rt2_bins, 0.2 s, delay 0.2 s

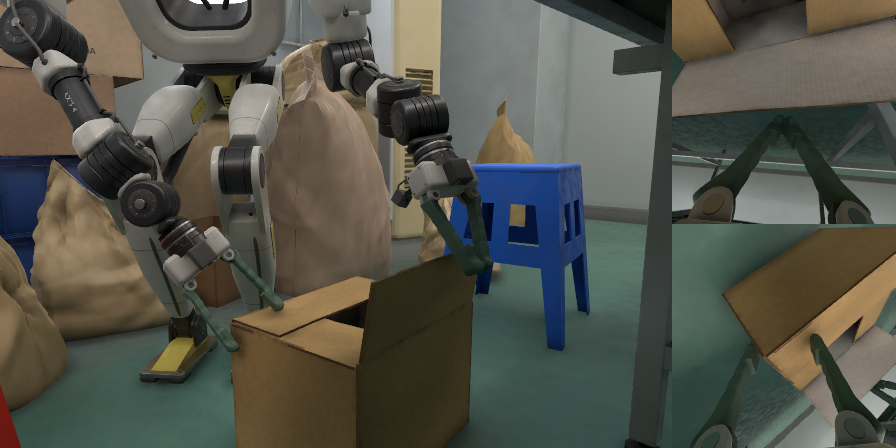R 351 166 234, 3 63 -78, -58 64 50, 81. L 404 506 343, 45 29 -84, -53 85 0, 0. Camera 1071 344 507, -99 -6 -15, -6 100 -1

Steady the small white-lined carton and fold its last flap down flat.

0 128 128 128 128 128 128 89 118 115 125 128 128 128 255
